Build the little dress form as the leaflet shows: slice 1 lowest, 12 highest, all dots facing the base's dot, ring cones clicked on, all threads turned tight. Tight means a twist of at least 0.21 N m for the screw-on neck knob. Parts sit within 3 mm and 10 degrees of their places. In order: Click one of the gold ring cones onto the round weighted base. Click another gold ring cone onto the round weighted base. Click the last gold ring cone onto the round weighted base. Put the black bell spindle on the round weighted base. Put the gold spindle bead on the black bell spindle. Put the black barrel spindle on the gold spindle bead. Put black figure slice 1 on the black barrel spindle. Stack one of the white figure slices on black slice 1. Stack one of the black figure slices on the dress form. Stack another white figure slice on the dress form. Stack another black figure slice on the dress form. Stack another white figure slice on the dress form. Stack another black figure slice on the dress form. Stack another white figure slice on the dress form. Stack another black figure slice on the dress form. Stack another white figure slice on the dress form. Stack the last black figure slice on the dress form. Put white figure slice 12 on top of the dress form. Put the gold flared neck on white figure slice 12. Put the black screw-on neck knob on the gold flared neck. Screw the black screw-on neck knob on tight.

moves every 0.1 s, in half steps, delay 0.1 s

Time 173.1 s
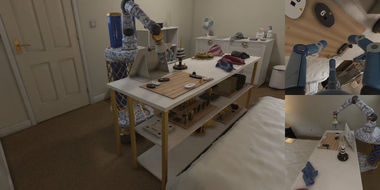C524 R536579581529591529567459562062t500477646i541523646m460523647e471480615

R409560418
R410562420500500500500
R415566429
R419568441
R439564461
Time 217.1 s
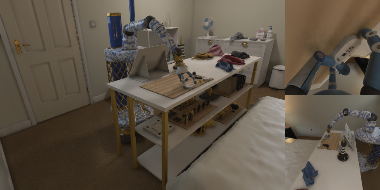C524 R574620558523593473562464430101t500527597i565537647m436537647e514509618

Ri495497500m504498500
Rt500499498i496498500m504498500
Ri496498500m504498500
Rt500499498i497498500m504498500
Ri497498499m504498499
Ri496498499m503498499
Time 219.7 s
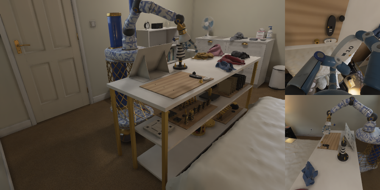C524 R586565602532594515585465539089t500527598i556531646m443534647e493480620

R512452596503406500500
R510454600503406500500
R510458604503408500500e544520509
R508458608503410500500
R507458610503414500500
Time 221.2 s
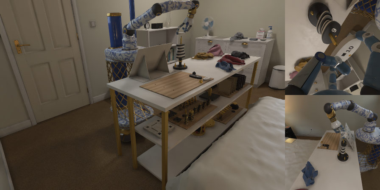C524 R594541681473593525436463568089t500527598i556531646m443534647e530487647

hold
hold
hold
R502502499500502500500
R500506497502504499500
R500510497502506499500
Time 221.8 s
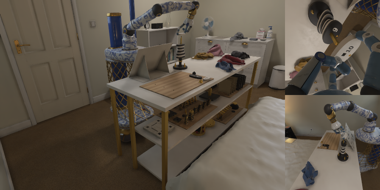C524 R594542681474593526436463568089t500527598i556531646m443534647e531488647

R499510498
R499510498
R500510500
R500512500
R500512500
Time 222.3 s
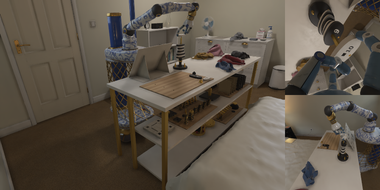C524 R594545681475593527438463569089t500527598i556531646m443534647e530488645

R499510498
R499510498
R500512500
R500512500
R500512500
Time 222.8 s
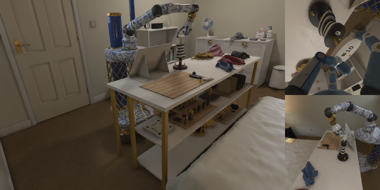C524 R594548681475593527438463569089t500527598i556531646m443534647e530489644

R500510500
R500508500
hold
hold
R500500500
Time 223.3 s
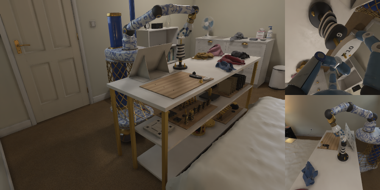C524 R594550681475593527438463569089t500527598i556531646m443534647e530490644

R500510500
R500524500
R500542500
R500554500
R500548500
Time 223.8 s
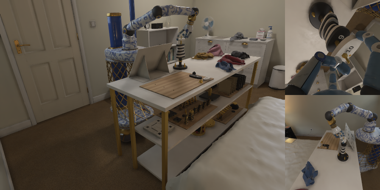C524 R594555681475593527438463569089t500527598i556531646m443534647e531492643

R500534500
R497518500
hold
hold
hold
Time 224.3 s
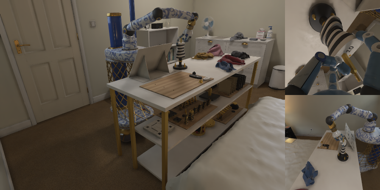C524 R594563681475593527438463569089t500527598i556531646m443534647e531495642

hold
Ri505503500m495503500
Rt500500501i506503500
Ri507504499m495503499
Rt500500502i506503500m495502500
Ri503502500m498501500
Ri500501501m499500500
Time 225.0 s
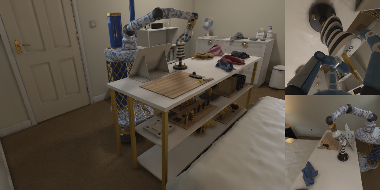C524 R594563681475593527438463569100t500527599i564536646m437537647e531495642

Rt500499498
Ri499500500
Rt500499498
Rt500499498
Rt500500499
hold
R503498498
R510486487t500500501
R518476474500502500500t500500501
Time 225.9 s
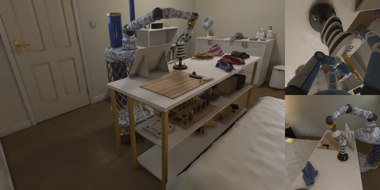C524 R594563681475593527438463569099t500526597i563536646m437537647e531495642

R520486453500516500500t500501501
R517506432500534500500t500501501
R511528417501560502500t500501502e467512449
R504542415501580502500t500500501e449506435
R499548421500590500500t500499498e437496432
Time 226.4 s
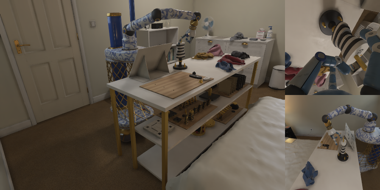C524 R599564665484593534463462585100t500527599i563536646m437537647e529497638

R496546431500592500500t500499498e433484443
R496542438502594499500t500499498
R496542441500594497500
R494540445500594497500
R493538448502594499500
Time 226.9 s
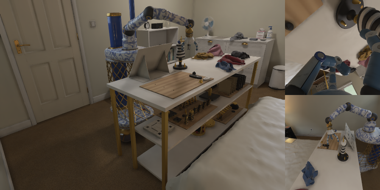C524 R599576648514593535538462585099t500526597i563536646m437537647e514493624

R497536450502594499500
R497536450499592498500t500500501
R497538452499592498500
R496538451499594498500t500501501
R499540448499594498500t500501501
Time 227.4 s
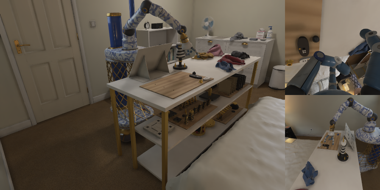C524 R599586634536592513588462528099t500526597i563536646m437537647e509481628

R501542444499594498500t500501502
R502546439497594500500
R501548434497592500500t500499498
R504554435494586499500t500499498
R503562438494578499500t500499498
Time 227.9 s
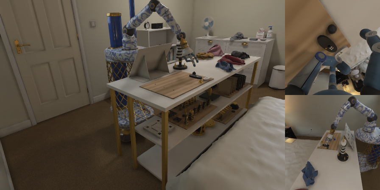C524 R598598617534592481579461453099t500527598i563536646m437537647e525479647

R504558455496554501500t500499499
R502548476496528501500t500500499
R500530493
R500512500497502500500
Rt500500501
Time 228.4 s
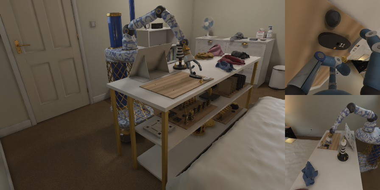C524 R599610608526591469560460431099t500526596i563536646m437537647e537491657

hold
Rt500501502i494497500m505497500
Rt500501502i486492503m514492503
Rt500501502i486492502m514492502
Ri486492502m514492502
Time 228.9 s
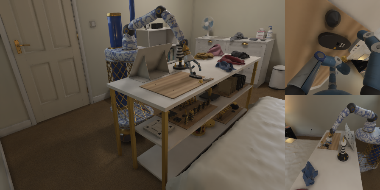C524 R599610608526591468560459431088t500527599i555532648m444532648e538491657

Rt500499498i489494500m510494500
Rt500499498i491495499m508495499
Rt500499498i493496499m506496499
Rt500499499i494497499m505497499
Ri496498499m505497498
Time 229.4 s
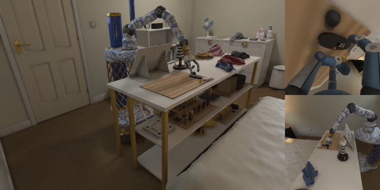C524 R599610608526591468560459431065t500527597i540523648m459524648e538491657

hold
Rm502499499
Rt500501501
hold
R500502500t500501501
R500514500t500501502
R501528502
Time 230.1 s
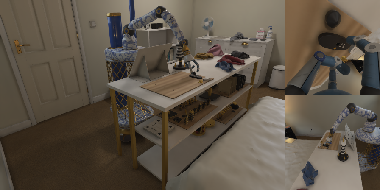C524 R599610608526591468560459431060t500527598i537522647m463522646e538491657

R500538500t500501502
R500536500t500501502
R500522500t500500502
R500508500t500500502
Rt500500502
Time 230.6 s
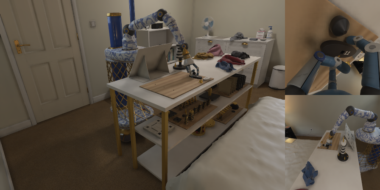C524 R599618608526591468560459431060t500528601i537522647m463522646e540497657

hold
Ri492495500m509495500
Ri491495500
Ri491495500m508495500
Ri492496500m507496500
Ri493496500m506496500
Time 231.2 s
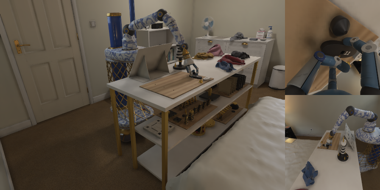C524 R599618608526591468560459431049t500528603i530517647m470517647e540497657

Ri490495499m508495500
Ri489494497m509496499
Ri487494496m511496498
Ri486495496m514496496
Ri485497496m516497496
Ri484499496m516499496
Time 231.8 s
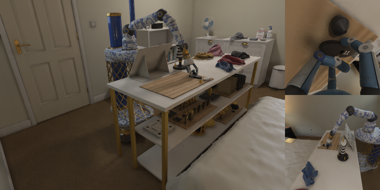C524 R599617608526591468560459431045t500528603i528513648m471515648e540497657

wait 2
R501482502
R504460505500502500500
R509434526500508500500
R511416549500516500500
R512406570500526500500
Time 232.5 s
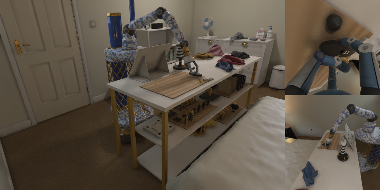C524 R599610610526591468558459430045t500528603i528514648m472515648e539492660

R509404583501536502500
R508404591501546502500
R506402595498552501500e485464601
R505404594498558501500e485476591
R504406589498562501500
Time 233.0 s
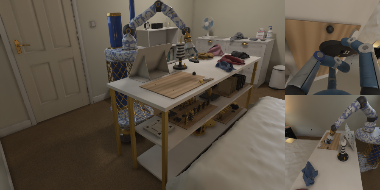C524 R601586631514591461532459415045t500528603i528514648m472515648e536478684

R504406589501564502500
R501406589500566503500
R497406587500566503500
R494408586500566503500
R487408587498564501500
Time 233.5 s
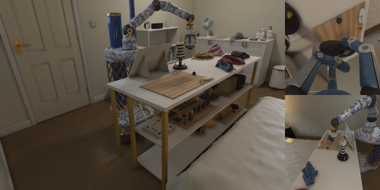C524 R601561653492591460481459411045t500528603i528514648m472515648e533476700

R480410590498560501500
R475414593501554502500
R474424596501550502500
R479448593501540502500
R488476584500530503500
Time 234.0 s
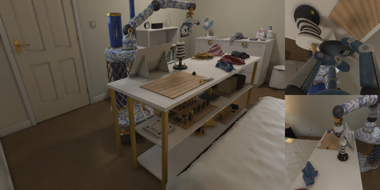C524 R596539677474591468440459431045t500528603i528514648m472515648e531476706

R495504561
R501522534501508502500
R502518513
R501506504
R500500500501500502500
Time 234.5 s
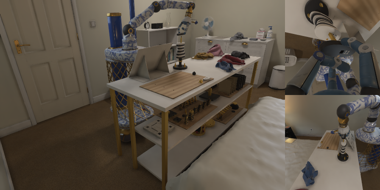C524 R594539691469591472431459441045t500528603i528514648m472515648e532479710

R500500500
R500500500
hold
R500504500499502498500
R500508500
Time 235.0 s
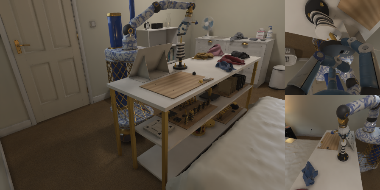C524 R594539691469591473431459440045t500528603i528514648m472515648e533479710

R500512500497502500500
R500512500
R499512498
R497510500
R498510501
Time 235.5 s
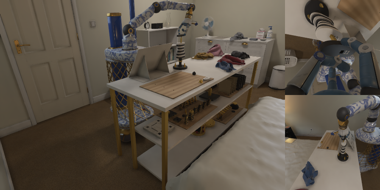C524 R594542691469591472430458442045t500528603i528514648m472515648e533480710

R501510502
R500512500
R499512498
R500510500
R500510500
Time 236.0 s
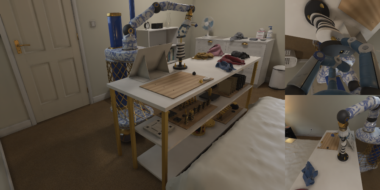C524 R594545691469591472430458442045t500528603i528514648m472515648e533480711

R500512500
R499510498
R500506500
hold
hold
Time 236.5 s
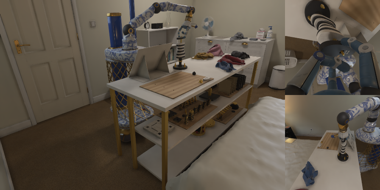C524 R594548691469591472430458442045t500528603i528514648m472515648e533481711

hold
R499508498
R499518498
R500532500
R500538500
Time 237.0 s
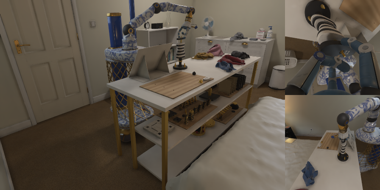C524 R594550691469591472430458442045t500528603i528514648m472515648e533481712

R497534500
R497524500
R500512500
R500506500
hold
